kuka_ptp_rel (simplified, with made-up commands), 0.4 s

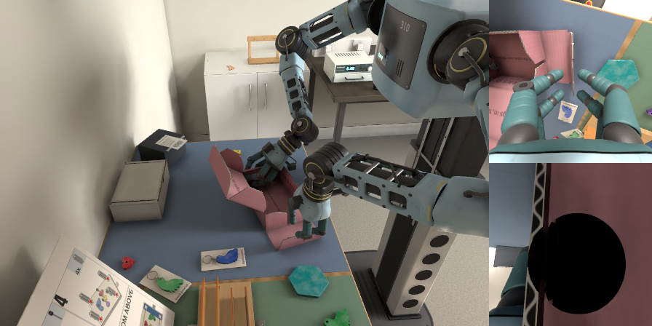R joints 62 29 -119 105 -8 -65 19, 451 -51 32, 75 18 -64, -24 97 -1, 4, tips 18 -10 130, 19 10 128, -19 11 127, -19 -10 129. L joints 30 72 -59 127 65 -65 -25, 347 216 97, 8 -24 -97, -22 94 -25, 20, tips 18 18 131, 19 -18 131, -19 -18 131, -19 18 131. Torso joints 782. Base. Camera 507 771 690, -4 -81 -59, -100 6 -2

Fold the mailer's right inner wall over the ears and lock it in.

R: PTP_REL {A1 -0.02, A2 -0.02, A3 -0.01, A4 0.01, A5 -0.02, A6 -0.05, A7 0.00}
R: GRIP(0.5)
L: PTP_REL {A1 -0.20, A2 0.03, A3 -0.07, A4 -0.16, A5 -0.12, A6 0.28, A7 -0.14}
L: GRIP(19.8)
